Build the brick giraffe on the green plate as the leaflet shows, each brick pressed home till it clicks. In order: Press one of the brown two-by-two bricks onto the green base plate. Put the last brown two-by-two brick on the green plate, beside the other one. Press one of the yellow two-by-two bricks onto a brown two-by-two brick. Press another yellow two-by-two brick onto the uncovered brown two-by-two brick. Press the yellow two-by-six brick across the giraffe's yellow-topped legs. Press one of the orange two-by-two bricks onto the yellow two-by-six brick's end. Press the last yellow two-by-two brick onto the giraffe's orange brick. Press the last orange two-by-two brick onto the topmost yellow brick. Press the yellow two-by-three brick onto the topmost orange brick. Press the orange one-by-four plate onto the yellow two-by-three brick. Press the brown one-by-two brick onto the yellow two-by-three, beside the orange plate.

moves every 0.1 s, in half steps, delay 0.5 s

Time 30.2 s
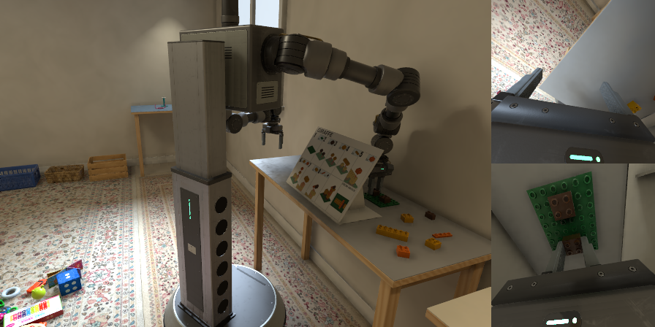C519 R639640548500600500405500468031e631527506 L539626675500600500575500434110e482581624

R500508500
R500510500
R500514500
R500520500
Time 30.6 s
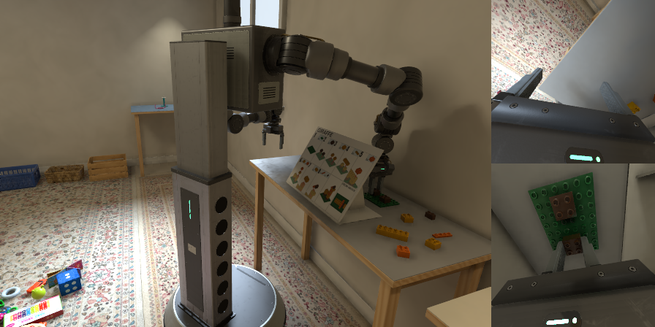C519 R639640548500600500405500468031e632527506 L539625676500600500576500434110e482581624

R500526500
R500532500
hold
hold
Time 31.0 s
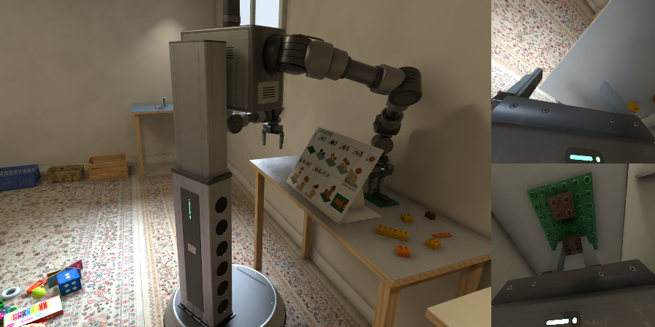C519 R639640548500600501405500468031e632527506 L539625675500600500575500434110e482581624

hold
hold
hold
hold
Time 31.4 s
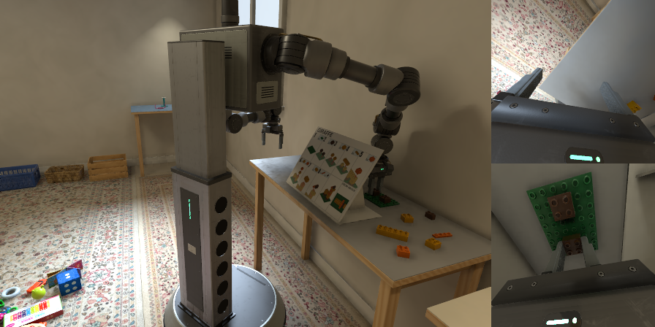C519 R639641548501600500405501468031e631528506 L538625675500600500575500434110e482581624

hold
R500516500
R500502500
R500498500
hold
R499500499
R500504500
R500508500
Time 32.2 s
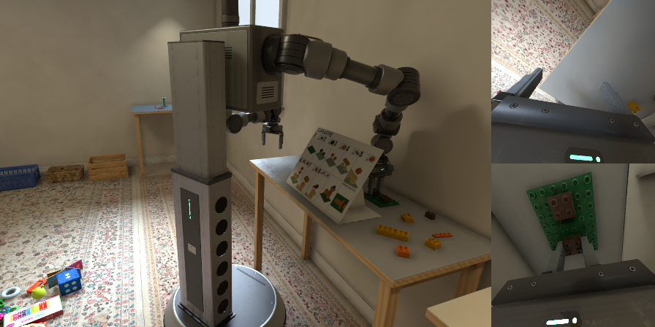C519 R639641548500600500405500468031e632527506 L539626676500600500576500434110e482582624

R500510500
R500510500
R500512500
hold
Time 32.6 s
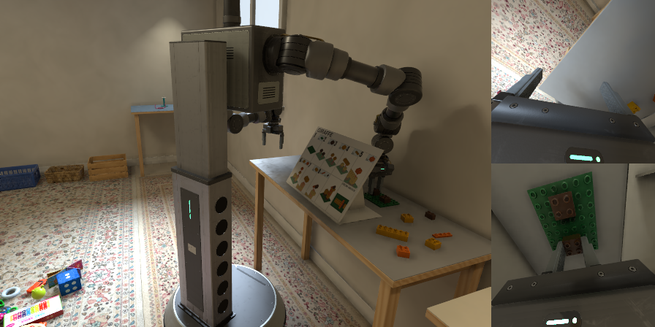C519 R639640548500600500405500468031e632527506 L539625676500600500576500434110e482581624

hold
hold
hold
hold
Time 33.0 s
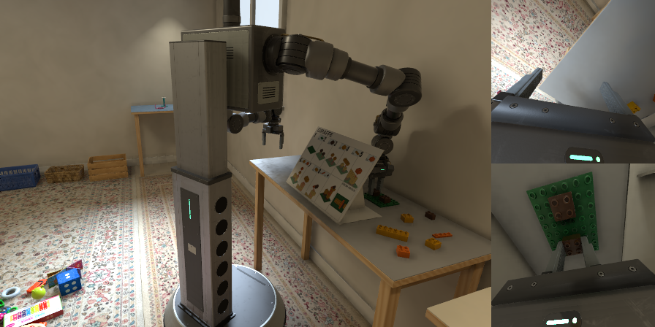C519 R639641548500600500405500468031e631528506 L539625676500600500575500434110e482581624

hold
hold
hold
hold
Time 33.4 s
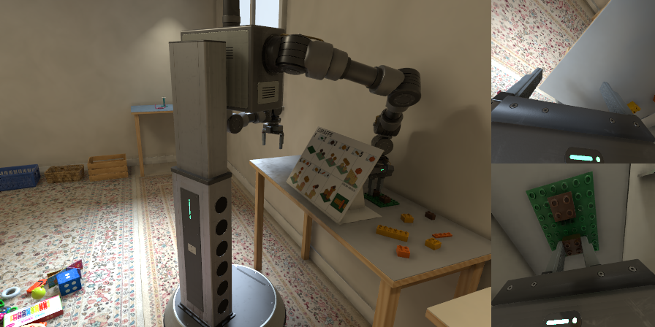C519 R639641548500600500405500468031e631528506 L539625676500600500575500434110e482581624

R500504500
R500502500
R500500500
R500500500500502500522
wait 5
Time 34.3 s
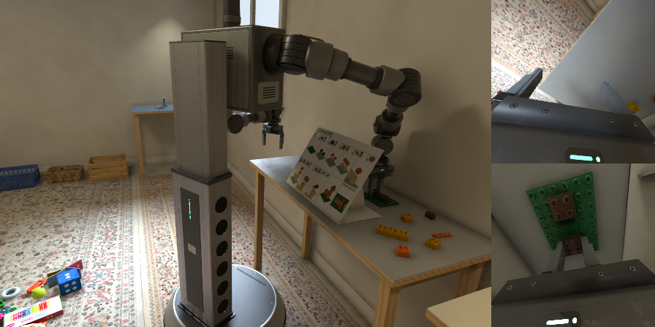C519 R639641548500600500405500468031e631528506 L539626676500600500575500434110e482581624

hold
hold
R500486497
R503470489
